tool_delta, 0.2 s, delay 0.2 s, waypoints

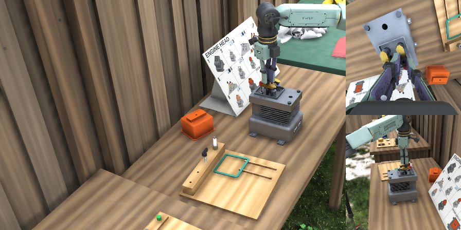R 256 848 1450, 0 100 0, -82 0 -58, 14. Base. Camera 1088, -6 56 83, 99 11 0

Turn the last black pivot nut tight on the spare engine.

R501498500500500611486 B499500500
